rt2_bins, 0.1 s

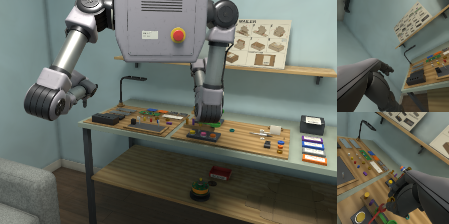R 405 -259 986, 0 8 -100, 98 -18 -1, 11, tips 15 33 124, 21 58 125, 5 58 125, -12 43 56, -28 40 51. L 339 310 1030, 50 0 -86, -86 0 -50, 96, tips 15 12 123, 26 -105 124, 5 -106 125, -16 -106 122, -40 -102 103. Base. Camera -1011 89 1377, 95 -12 -30, -12 -99 2

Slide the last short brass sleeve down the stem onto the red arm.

0 128 128 121 128 128 128 255 128 128 128 128 128 128 128 128 128 128 128 128 128 128 128 128 128 128 128 128 128 0 128 128 128 128 128 128 128 128 128 128 128 128 128 128 128 128 128 128
